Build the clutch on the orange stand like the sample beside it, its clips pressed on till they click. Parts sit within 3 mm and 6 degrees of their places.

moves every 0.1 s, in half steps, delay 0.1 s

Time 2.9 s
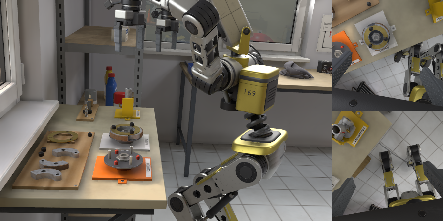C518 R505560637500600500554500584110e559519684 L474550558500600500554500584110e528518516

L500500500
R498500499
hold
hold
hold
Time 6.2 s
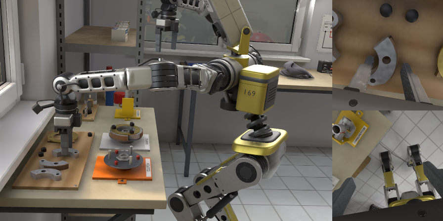C518 R505560637500600500554500584110e559519683 L432626509500600500496500600044e503560503

hold
L500500500500500500460
L500500500500500500460
L500500500500500500470
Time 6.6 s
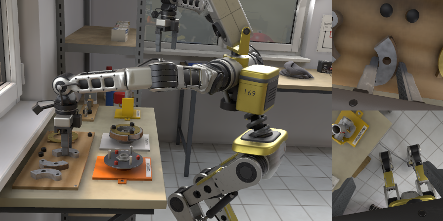C518 R505560637500600500554500584110e559519683 L432626509500600500496500600030e503560503

hold
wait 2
L500482500
L503462499
L510432499502496501500
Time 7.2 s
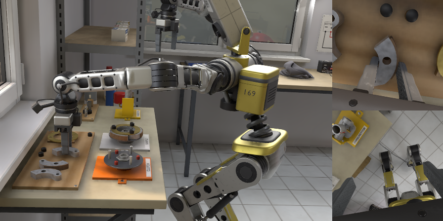C518 R505560637500600500554500584110e559519683 L432624509501600500496500600030e503559503

L524416499500494500500
L555434496500488500500
L584464493500480500500
L605486490500474500500e594426492
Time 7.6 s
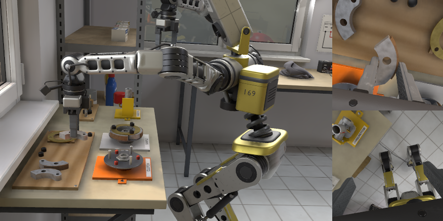C518 R505560637500600500554500584110e559519683 L441610508500600500488500599030e510549502

L612496490501472498500
L609500491501474498500
L601502492501476498500
L577508496500482500500
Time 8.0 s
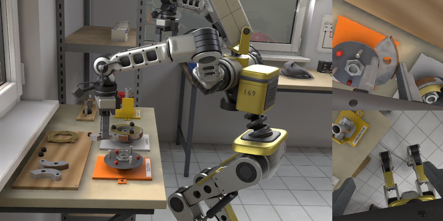C518 R505560637500600500554500584110e559519683 L467609505500600500467500594030e536534501

L547514498500488500500
L520512499
hold
L500500500
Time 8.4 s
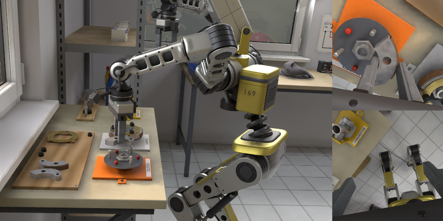C518 R505560637500600500554500584110e559519684 L474612505500600500461499592030e542532502

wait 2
L500502500
L503506499
L503510499
L503510499
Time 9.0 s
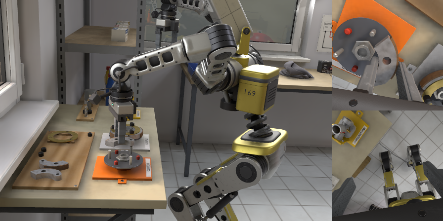C518 R505560637500600500554500584110e559519684 L474613505500600500462500592030e541532502

L500510500
L499510502
L500510500
L500508500
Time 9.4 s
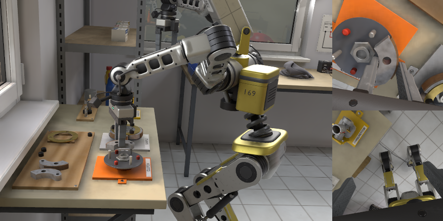C518 R505560637500600500554500584110e559519684 L474616505500600500462500592030e541533501

L500508500
L500510500
L500510500
L502510501
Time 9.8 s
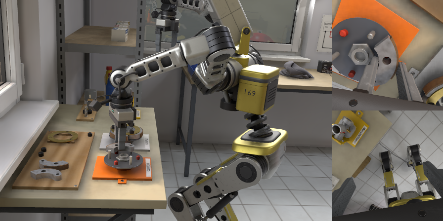C518 R505560637500600500554500584110e559519684 L474618505500600500462500592030e540534501

L502510501
L500510500500500500510
L500508500500500500508
L500502500
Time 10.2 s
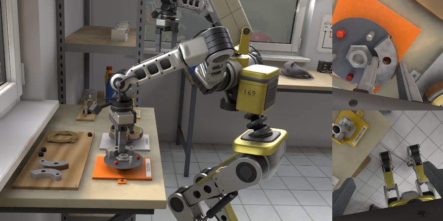C518 R505560637500600500554500584110e559519684 L474620505500600500462500592039e539534501

hold
hold
hold
L500476500
L493454496
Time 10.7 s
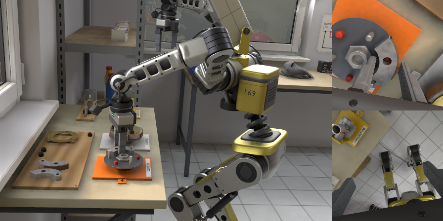C518 R505560637500600500554500584110e559519684 L474620505500600500462500592038e539534501

L462446482500494500500
L428450464500488500513
L400472451500486500500
L387496447500484500518
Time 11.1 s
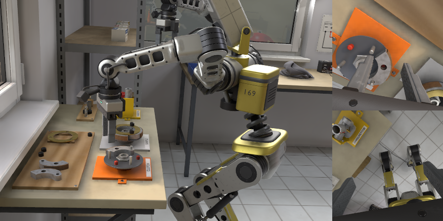C518 R505560637500600500554500584110e559519684 L460608498500600500455500589051e530537501

L387508447498484499500e390556507
L394512450497484501500
L424524462499488502500
L459538478500494500500
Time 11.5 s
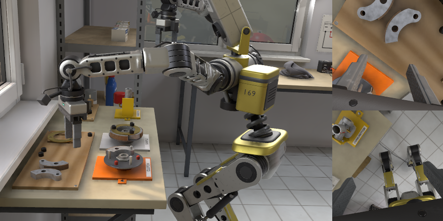C518 R505560637500600500554500584110e559519684 L440610489500600500446500584064e512547502

L482530488
hold
hold
hold
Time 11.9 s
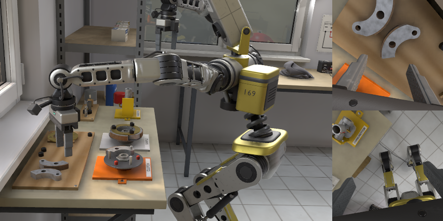C518 R505560637500600500554500584110e559519683 L436615487500600500445500583064e506554503

L495516497499498502487
L488532492500498500480
L488540492500500500500
L493540493
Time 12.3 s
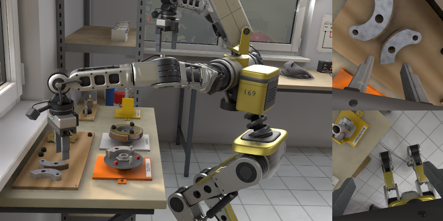C518 R505560637500600500554500584110e559519683 L434621486500600500444500583044e504558503

L495532497
L498526499
hold
L500504500
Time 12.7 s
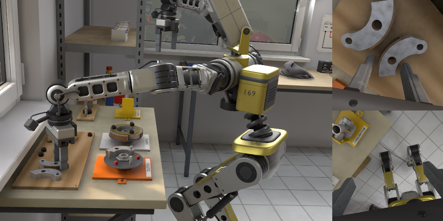C518 R505560637500600500554500584110e559519683 L434626485500600500444500583044e503561503

L500500500
L500500500500500500460
L500500500500500500460
L500500500500500500460
L500500500500500500490
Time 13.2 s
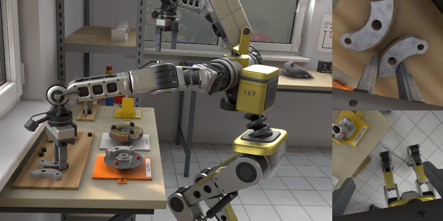C518 R505560637500600500554500584110e559519683 L434626485500600500444500583030e503561503

L500500500500500500490
L500500500500500500490
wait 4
L500482500
L503458499
L513430499500506500500
L527414499500514500500
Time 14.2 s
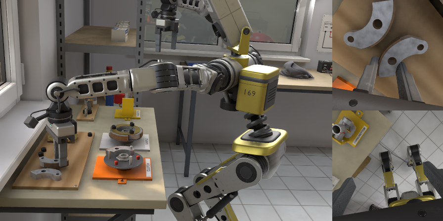C518 R505560637500600500554500584110e559519683 L435621485500600500445500583030e505557503

L552434498500526500500
L575468499500536500500e575436485
L590490497500542500500e586442485
L603496496500548500500e600452487
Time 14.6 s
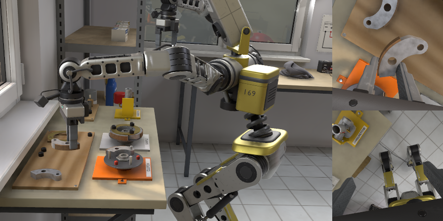C518 R505560637500600500554500584110e559519683 L445610485500600500461500592030e515547501

L612498497503552499500e605464490
L608500497501552498500
L590504497500544500500
L559512498500530500500
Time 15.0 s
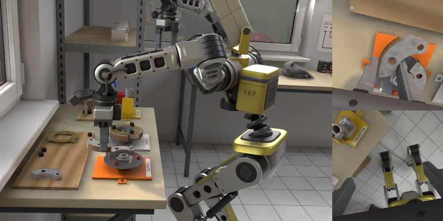C518 R505560637500600500554500584110e559519684 L471610484500600500502500600030e542538498

L532514499500516500500
L512508500
hold
hold
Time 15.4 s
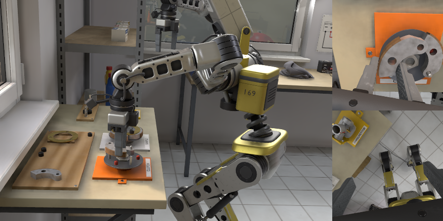C518 R505560637500600500554500584110e559519684 L477612484500600500512500599030e545538498

hold
hold
L500502500
L501506498500502500500
L501508498
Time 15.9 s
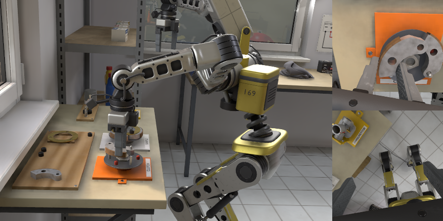C518 R505560637500600500554500584110e559519684 L477613483500600500513500599030e545538498

L498508499
L500510500
L500510500
L500510500
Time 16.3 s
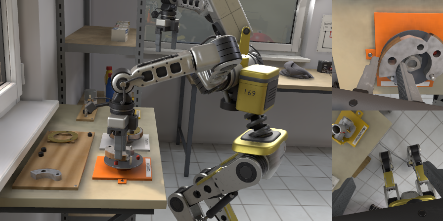C518 R505560637500600500554500584110e559519684 L477615483500600500513500599030e545539498

L499510502
L499510502
L500510500
L500510500
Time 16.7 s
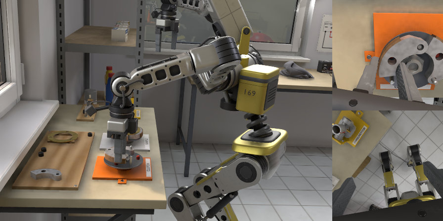C518 R505560637500600500554500584110e559519684 L477618483500600500513500599030e544540497

L500510500
L502508501
L502510501500500500510
L500506500500500500508
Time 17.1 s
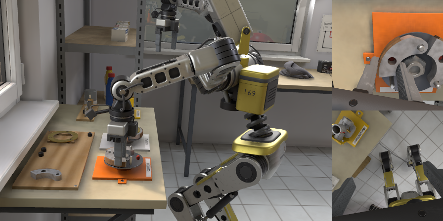C518 R505560637500600500554500584110e559519684 L477620483500600500513500599030e544541497

hold
hold
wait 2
L500478500
L494456498
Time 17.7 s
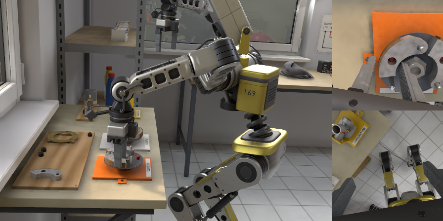C518 R505560637500600500554500584110e559519684 L477620483500600500513500599038e543541497

L462444489500498507500
L423448478503498514513
L393472470502498518500
L377496465502496523518
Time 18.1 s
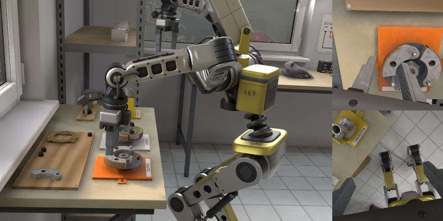C518 R505560637500600500554500584110e559519684 L465609480493600501512500599051e536543496

L373508464502496523500
L382512465502496523500
L417526477501498517500
L456534487499498509500
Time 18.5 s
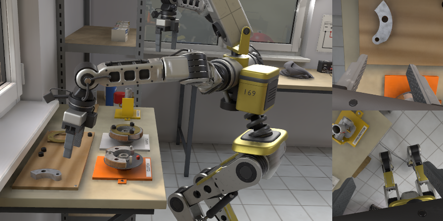C518 R505560637500600500554500584110e559519684 L440611473477597503509499600064e519555496

L483524493
L495508497498500503500
L500500500
L502500501500500500500
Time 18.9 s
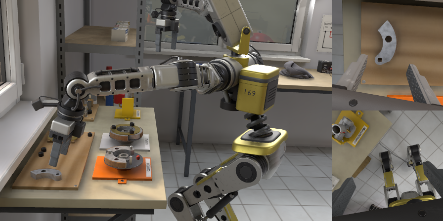C518 R505560637500600500554500584110e559519684 L436615472474597502509500600064e517556497

hold
hold
L487514501500500500488
L474528502500500500480
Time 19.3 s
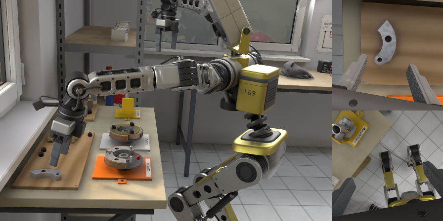C518 R505560637500600500554500584110e559519684 L436615472474597502509500600064e516557497

L469538504
L476540503
L487536501
L496528499
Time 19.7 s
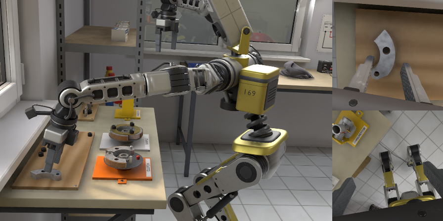C518 R505560637500600500554500584110e559519684 L431622473474597502509500600044e511562498

L498514499
hold
hold
L500500500500500500460
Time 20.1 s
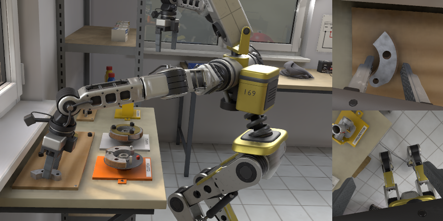C518 R505560637500600500554500584110e559519684 L430626472474597502509500600044e510563499

L500500500500500500460
L500500500500500500460
L500500500500500500490
L500500500500500500490
L500500500500500500490
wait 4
L500480500
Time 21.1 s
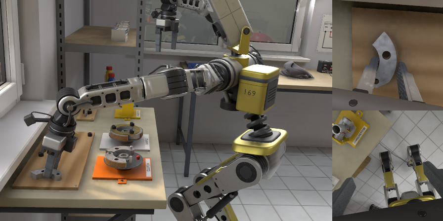C518 R505560637500600500554500584110e559519684 L430626472474597502509500600031e510563499

L503456502500502500500
L517426507500514500500
L536412511500530500500
L561436521502554501500
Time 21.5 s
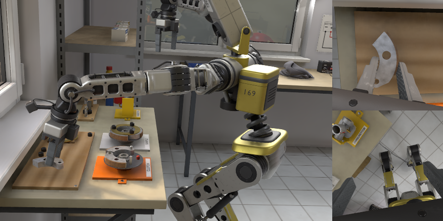C518 R505560637500600500554500584110e559519684 L434612474475597505520500598031e515558497

L583472531502572501500e576464483
L593492533500580500500
L598498533500582500500
L598500533501582498500
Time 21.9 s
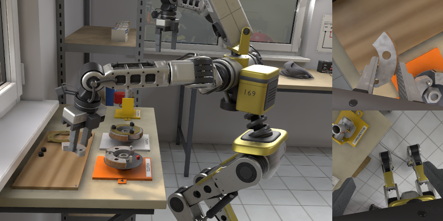C518 R505560637500600500554500584110e559519683 L453608481481597518571501571031e532553494

L596500532501582498500
L596500532500582500500
L597500531500582500500
L594502528501580498500
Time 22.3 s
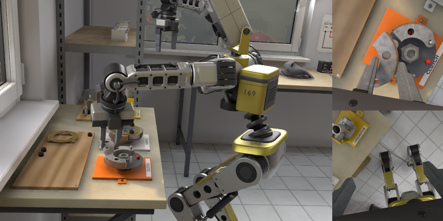C518 R505560637500600500554500584110e559519683 L472609487493597524597501524031e543553493

L586504526501574498500e552498505
L564510518501554498500
L540516512500532500500
L517512507500516500500
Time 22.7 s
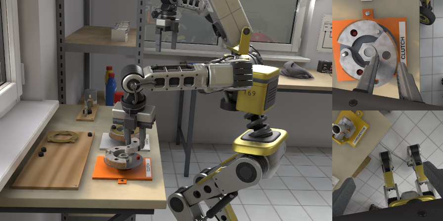C518 R505560637500600500554500584110e559519683 L489611492506597525597500476030e556553493

hold
L500500500
hold
hold
